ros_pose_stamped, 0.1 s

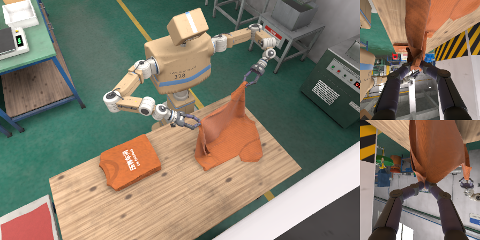R 487 -145 1180, 44 78 -44, -88 48 -1, 0, tips 0 2 142, 0 11 150. L 341 308 1138, 28 -80 -52, 95 32 2, 0, tips 0 4 147, 0 -11 147. Base. Camera 996 -543 2178, -49 26 -83, 46 89 1
right_pose: {position: {x: 0.4868, y: -0.1453, z: 1.1805}, orientation: {x: -0.434, y: 0.728, z: 0.265, w: 0.459}}
right_gripper: {position: 0.0000}
right_thumb: {thumb_x: 0.0000, thumb_y: 0.0023, thumb_z: 0.1424}
right_index: {index_x: 0.0000, index_y: 0.0108, index_z: 0.1498}
left_pose: {position: {x: 0.3407, y: 0.3084, z: 1.1379}, orientation: {x: 0.511, y: 0.707, z: -0.278, w: 0.402}}
left_gripper: {position: 0.0000}
left_thumb: {thumb_x: 0.0000, thumb_y: 0.0039, thumb_z: 0.1471}
left_index: {index_x: 0.0000, index_y: -0.0113, index_z: 0.1475}
base: {forward: 0.0000, left: 0.0000, turn_left: 0.000}

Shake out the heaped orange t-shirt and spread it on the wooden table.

right_pose: {position: {x: 0.4693, y: -0.1549, z: 1.1606}, orientation: {x: -0.455, y: 0.729, z: 0.266, w: 0.436}}
right_thumb: {thumb_x: 0.0000, thumb_y: 0.0287, thumb_z: 0.1230}
right_index: {index_x: 0.0000, index_y: -0.0410, index_z: 0.1062}
left_pose: {position: {x: 0.3287, y: 0.3009, z: 1.1242}, orientation: {x: 0.544, y: 0.693, z: -0.285, w: 0.377}}
left_thumb: {thumb_x: 0.0000, thumb_y: -0.0316, thumb_z: 0.1205}
left_index: {index_x: 0.0000, index_y: 0.0365, index_z: 0.1090}
base: {forward: 0.0003, left: 0.0002, turn_left: 0.000}
